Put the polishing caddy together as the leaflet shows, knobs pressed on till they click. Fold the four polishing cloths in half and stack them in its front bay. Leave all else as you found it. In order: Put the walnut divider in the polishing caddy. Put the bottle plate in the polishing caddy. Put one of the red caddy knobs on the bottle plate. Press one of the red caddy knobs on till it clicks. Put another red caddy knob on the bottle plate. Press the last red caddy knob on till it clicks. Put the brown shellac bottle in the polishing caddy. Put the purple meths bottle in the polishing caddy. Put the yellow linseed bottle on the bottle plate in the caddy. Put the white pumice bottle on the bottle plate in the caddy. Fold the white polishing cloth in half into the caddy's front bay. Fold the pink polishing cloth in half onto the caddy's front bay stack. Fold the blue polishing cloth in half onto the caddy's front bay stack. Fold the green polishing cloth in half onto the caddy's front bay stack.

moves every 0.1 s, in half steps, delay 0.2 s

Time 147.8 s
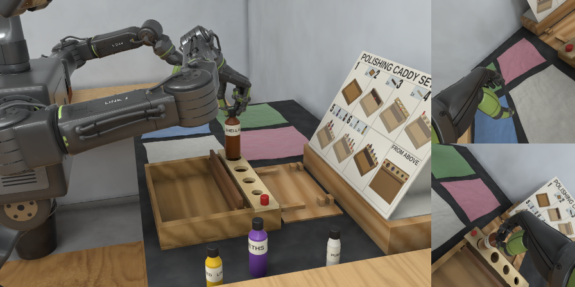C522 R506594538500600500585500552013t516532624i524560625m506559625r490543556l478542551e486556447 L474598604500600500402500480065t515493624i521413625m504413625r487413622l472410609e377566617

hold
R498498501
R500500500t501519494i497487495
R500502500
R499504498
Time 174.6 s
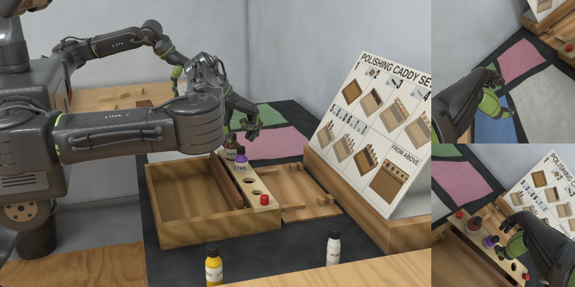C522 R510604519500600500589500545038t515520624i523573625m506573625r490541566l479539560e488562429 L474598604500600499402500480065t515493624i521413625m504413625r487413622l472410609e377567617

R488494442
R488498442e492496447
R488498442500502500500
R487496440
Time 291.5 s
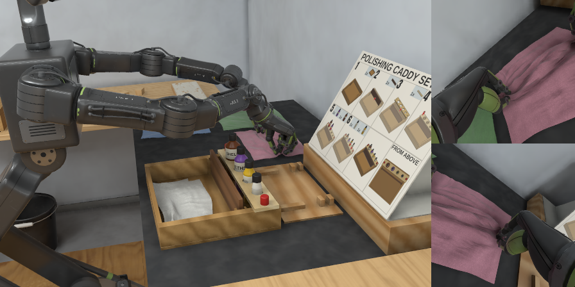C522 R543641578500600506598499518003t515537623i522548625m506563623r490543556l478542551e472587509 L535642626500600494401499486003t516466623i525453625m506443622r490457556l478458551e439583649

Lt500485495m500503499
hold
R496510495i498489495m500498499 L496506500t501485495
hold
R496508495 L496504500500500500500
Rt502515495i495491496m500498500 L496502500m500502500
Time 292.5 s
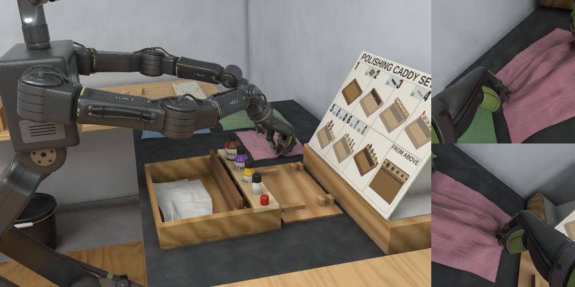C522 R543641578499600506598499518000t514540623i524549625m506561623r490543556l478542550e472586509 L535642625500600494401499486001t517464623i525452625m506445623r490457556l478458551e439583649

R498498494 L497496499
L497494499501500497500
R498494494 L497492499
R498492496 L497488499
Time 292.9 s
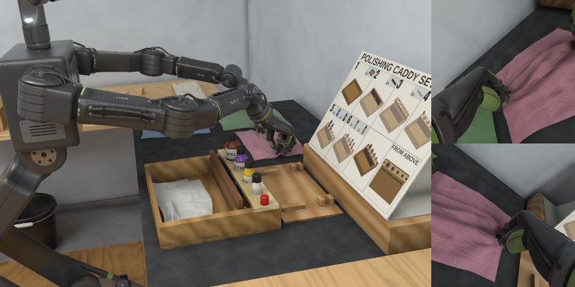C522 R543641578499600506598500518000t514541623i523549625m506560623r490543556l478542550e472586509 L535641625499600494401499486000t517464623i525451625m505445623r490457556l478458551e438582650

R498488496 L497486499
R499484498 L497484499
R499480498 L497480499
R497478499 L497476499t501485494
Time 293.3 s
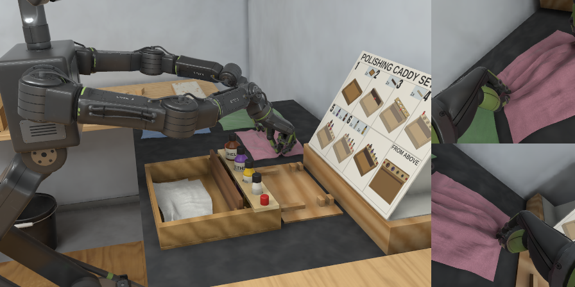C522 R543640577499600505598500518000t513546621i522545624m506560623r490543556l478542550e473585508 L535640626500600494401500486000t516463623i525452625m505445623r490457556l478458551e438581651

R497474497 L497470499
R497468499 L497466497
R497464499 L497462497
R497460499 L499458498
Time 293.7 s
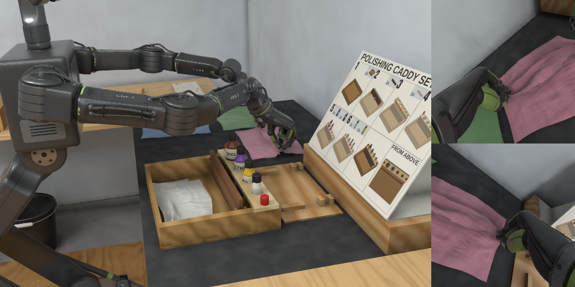C522 R543635577499600505598500518000t512546621i522545624m506560623r490543556l478542550e473583508 L535635626501600494401500486000t516463623i525452625m505445623r490457556l478458551e438579652

R497458499 L499454498
R495456498 L497454497
R490454498e502476495 L490452498
R488452497e502476495 L488450497
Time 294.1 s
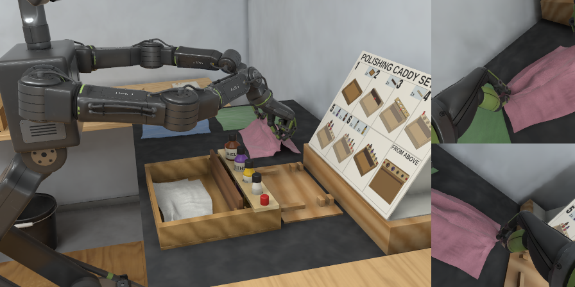C522 R543627577499600505598500518000t512546621i522545624m506560623r490543556l478542550e474579507 L535626626501600494401500486000t515463623i525452625m505445623r490457556l478458551e438574653

R486450497e502478495 L485448496
R485454496501500502500e501480493 L485452496
R488456497e500480496 L488454497
R488458497e500480496 L489456496
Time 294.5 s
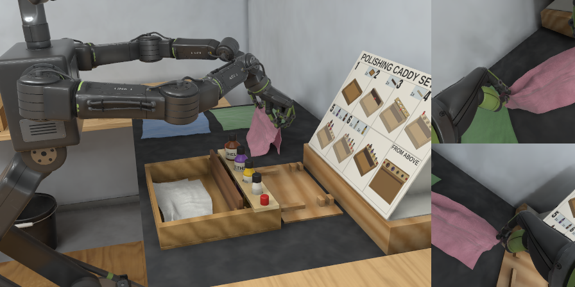C522 R541617577499600505598500518000t512546621i522545624m506560623r490543556l478542550e474574505 L533616625501600495401500486000t515463623i525452625m505445623r490457556l478458551e437569655

R489462496 L489460496
R492468497 L490468498
R491472499 L493468499
R491478499 L493478499
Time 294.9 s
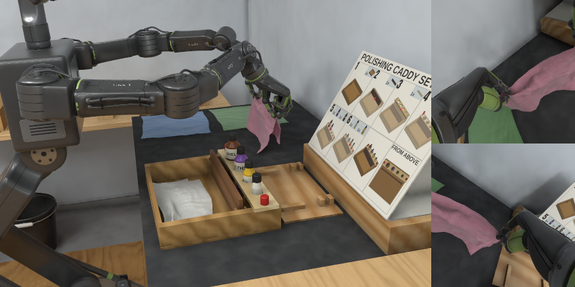C522 R539609576499600506598500518000t512546621i522545624m506560623r490543556l478542550e475570503 L531607625500600495401500486000t515463623i525452625m505445623r490457556l478458551e436565656

R495484498 L495484498
R497490497 L497490497
L497494497
hold
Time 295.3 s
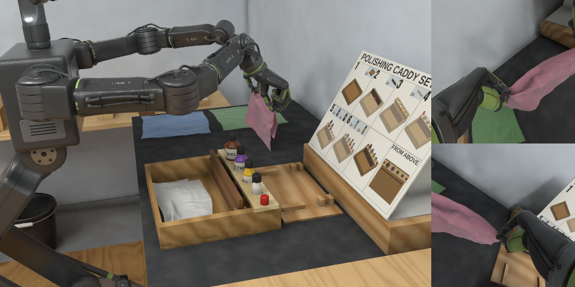C522 R538605577499600505598500518000t512546621i522545624m506560623r490543556l478542550e475569503 L530603625500600494401500486000t515463623i525452625m505445623r490457556l478458551e435564656

hold
hold
hold
hold
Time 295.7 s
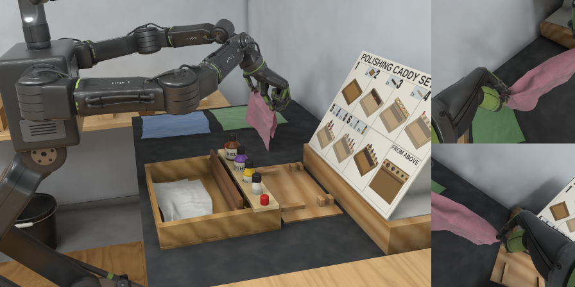C522 R538605576499600505598500518000t512546621i522545624m506560623r490543556l478542550e475569503 L530603624500600494401500486000t515463623i525452625m505445623r490457556l478458551e435564656

hold
hold
hold
hold
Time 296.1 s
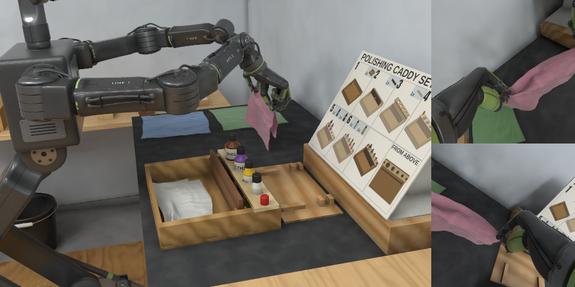C522 R538605576499600505598500518000t512546621i522545624m506560623r490543556l478542550e475569503 L530603625500600495401500486000t515463623i525452625m505445623r490457556l478458551e435564656

hold
hold
hold
L497498499499498498500
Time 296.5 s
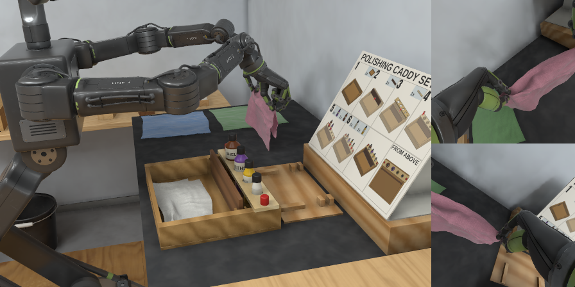C522 R538605576499600505598500518000t512546621i522545624m506560623r490543556l478542550e475569503 L530603625500600495401500486000t515463623i525452625m505445623r490457556l478458551e435564656

hold
L497498499500500500500
hold
hold
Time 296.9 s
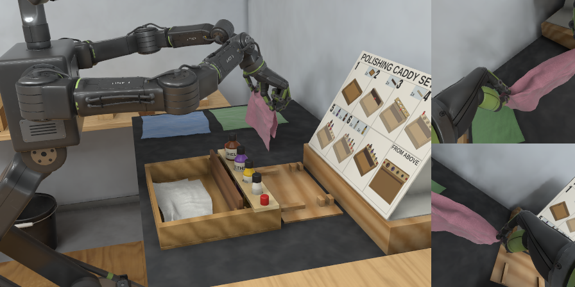C522 R538605576499600505598500518000t512546621i522545624m506560623r490543556l478542550e475569503 L530603625501600494401500485000t515463623i525452625m505445623r490457556l478458551e435564657

hold
hold
hold
hold
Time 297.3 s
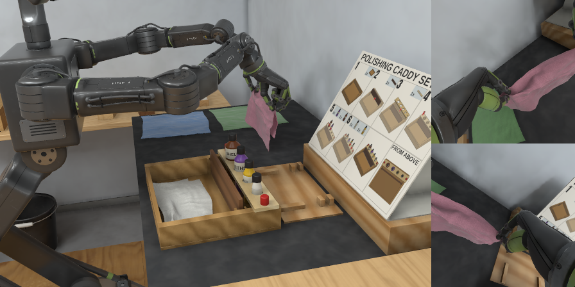C522 R538605576499600505598500518000t512546621i522545624m506560623r490543556l478542550e475569503 L530603625501600494401500485000t515463623i525452625m505445623r490457556l478458551e435564656

hold
hold
hold
hold
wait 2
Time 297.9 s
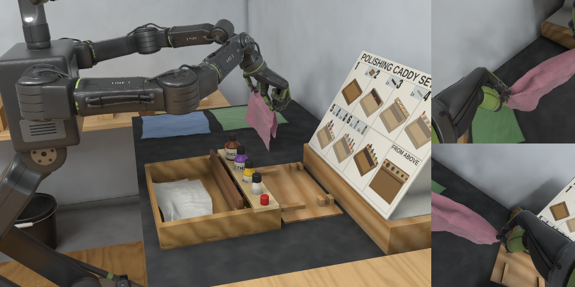C522 R538605576499600505598500518000t512546621i522545624m506560623r490543556l478542550e475569503 L530603625501600494401500485000t515463623i525452625m505445623r490457556l478458551e435564656

hold
R495496498 L495496498
R489494496 L489494496
R485492496 L483490496
R480490493 L478490494
R475488493 L473488494
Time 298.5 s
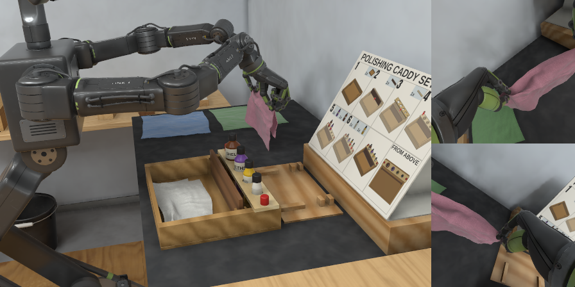C522 R537605576499600505598500518000t512546621i522545624m506560623r490543556l478542550e475569502 L529603624501600494401500486000t515463623i525452625m505445623r490457556l478458551e434564658

R471486493 L470488491500498500500
R466484493500498500500 L466484491
R462484488 L459484491
R458482488 L454482489
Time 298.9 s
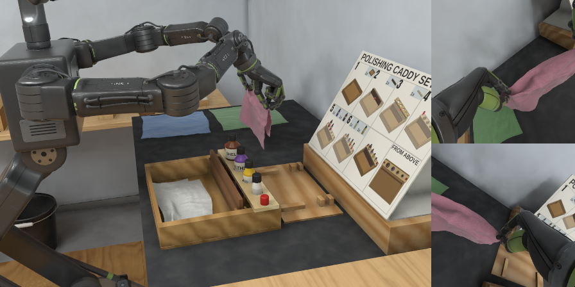C522 R531602575499600506598500518000t512546621i522545624m506560623r490543556l478542550e475568498 L523601623501600494401500485000t515463623i525452625m505445623r490457556l478458551e431563661

R453480487e497492473 L451482486500498500500
R451482488500498500500e496492471 L449482487
R451486486e498494475 L446486486500498500500
R448490485500498500500e496494476 L445490484
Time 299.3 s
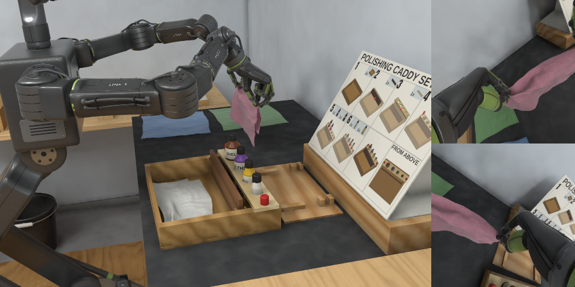C522 R522599573499600506598500519000t512546621i522545624m506560623r490543556l478542550e474567492 L513597621502600494401501484000t515463623i525452625m505445623r490457556l478458551e426561666

R448490485e496498476 L445490484
R446494486e497500482 L444494485499498503500
R447490488500498500500 L445490484
R451498486 L445498484500498500500
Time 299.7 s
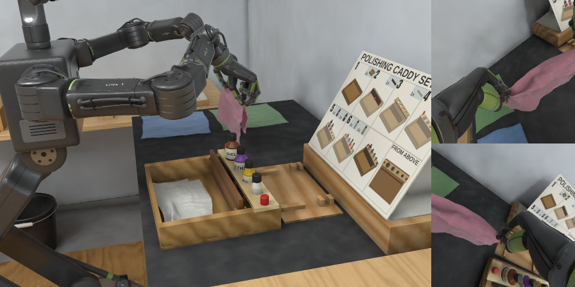C522 R512597570500600506598499520000t512546621i522545624m506560623r490543556l478542550e473566487 L502596618502600494402501483000t515463623i525452625m505445623r490457556l478458551e421560670

R451496486500498500500 L449496483500498500500
R453498487 L452498486
R455498487501498502500 L455498487
R460498489 L458498488500498500500
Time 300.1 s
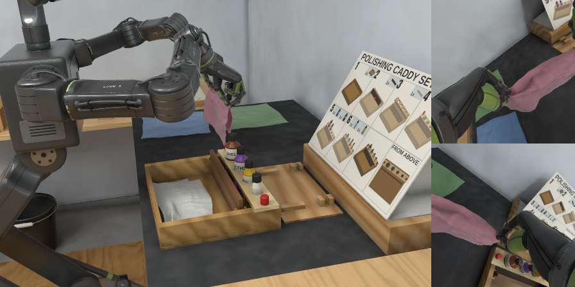C522 R501597567500600506598499521000t512546621i522545624m506560623r490543556l478542550e472567483 L491595615502600494402501481000t515463623i525452625m505445623r490457556l478458551e417560673

R463498490498498501500 L462498488
R467498490 L465498489
R470498491500498500500 L467496490
R473498494 L473496492
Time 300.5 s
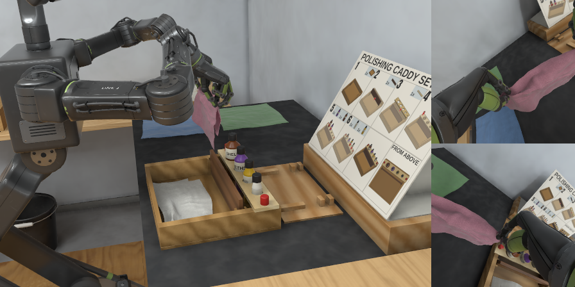C522 R493597565499600506597499523000t512546621i522545624m506560623r490543556l478542550e472567481 L482595613502600494402501480000t515463623i525452625m505445623r490457556l478458551e415560675

R476498495 L477498492501498502500
R482498493 L480498493
R484498494 L482498494
R488498497 L487498495
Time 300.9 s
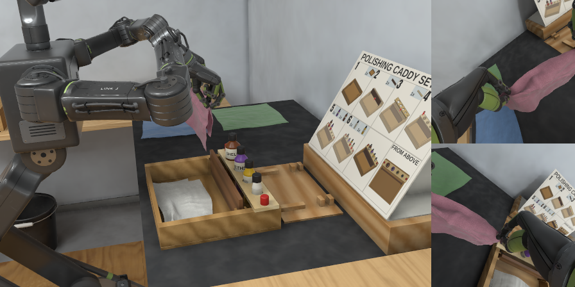C522 R488597563499600506597499523000t512546621i522545624m506560623r490543556l478542550e472567480 L477595611502600494402500479000t515463623i525452625m505445623r490457556l478458551e414559675

R490498498500498500500 L489498496
hold
R497498497
hold
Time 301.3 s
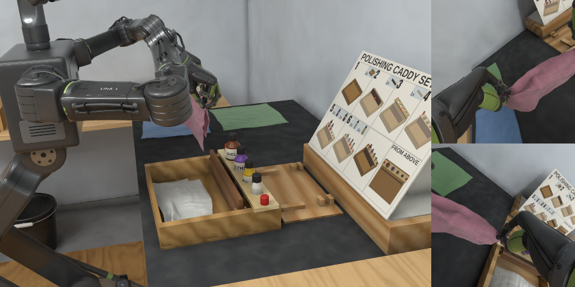C522 R485597563499600506597499524000t512546621i522545624m506560623r490543556l478542550e472567479 L474595611501600495402500479000t515463623i525452625m505445623r490457556l478458551e413559676

hold
hold
B498497500
B493488500
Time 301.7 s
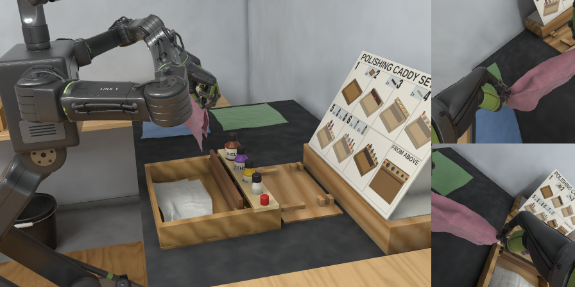C522 R485597563499600506597499524000t512546621i522545624m506560623r490543556l478542550e471567479 L474595611501600495402500479000t515463623i525452625m505445623r490457556l478458551e413559676

B485475500
B478463500
B473454500
L495494489 B471450499
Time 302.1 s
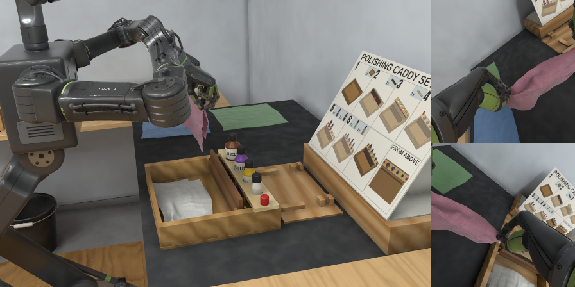C522 R483597556499600505597500524000t512546621i522545624m506560623r490543556l478542550e468567468 L472596604501600494402500479000t515463623i525452625m505445623r490457556l478458551e410559665

B471450499
B473454500
B477462501
B484474500
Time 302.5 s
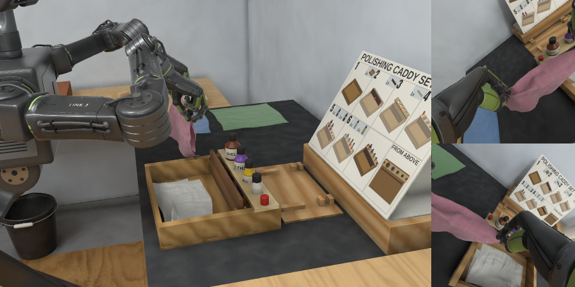C522 R475597530499600506597499524000t512546621i522545624m506560623r490543556l478542550e460567445 L464595578501600495402500479000t515463623i525452625m505445623r490457556l478458551e403559642

B492487499
L500502511497500499500
L502502510
hold
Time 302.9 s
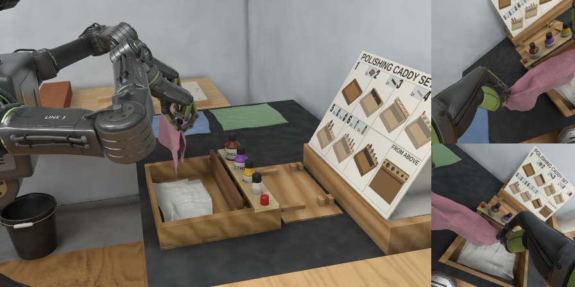C522 R471597519499600506597499524000t512546621i522545624m506560623r490543556l478542550e457567438 L460595567502600495402500479000t515463623i525452625m505445623r490457556l478458551e399559634

hold
hold
hold
hold
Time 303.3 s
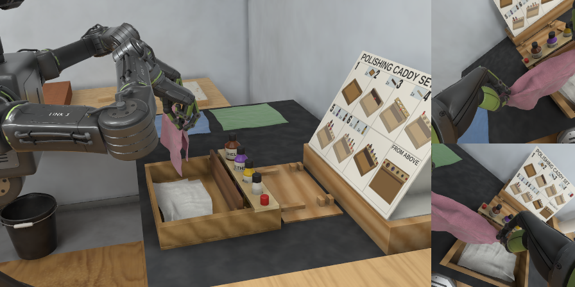C522 R472597521499600506597500524000t512546621i522545624m506560623r490543556l478542550e457567438 L461595569502600494402500479000t515463623i525452625m505445623r490457556l478458551e400559634

hold
hold
hold
hold
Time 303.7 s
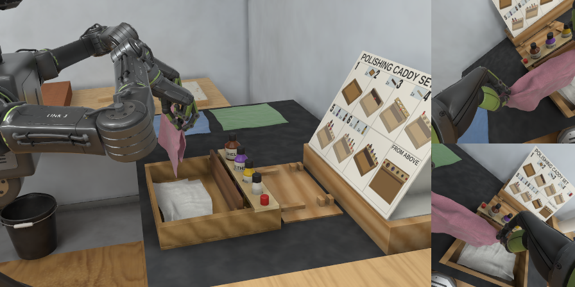C522 R471597521499600506597499524000t512546621i522545624m506560623r490543556l478542550e457567437 L461595569502600494402500479000t515463623i525452625m505445623r490457556l478458551e399559634

hold
hold
hold
hold
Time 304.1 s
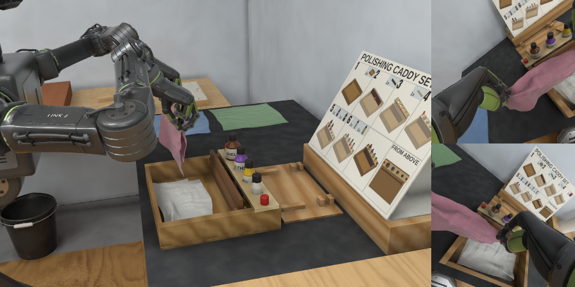C522 R471597521499600506597499524000t512546621i522545624m506560623r490543556l478542550e457567437 L461595569502600494402500479000t515463623i525452625m505445623r490457556l478458551e399559634

hold
hold
hold
hold
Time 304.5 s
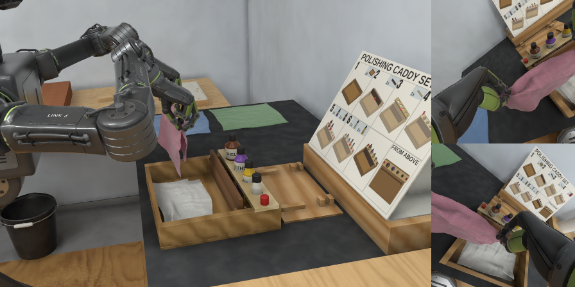C522 R471597521499600506597499524000t512546621i522545624m506560623r490543556l478542550e457567437 L461595569502600494402500479000t515463623i525452625m505445623r490457556l478458551e399559634

hold
hold
hold
hold
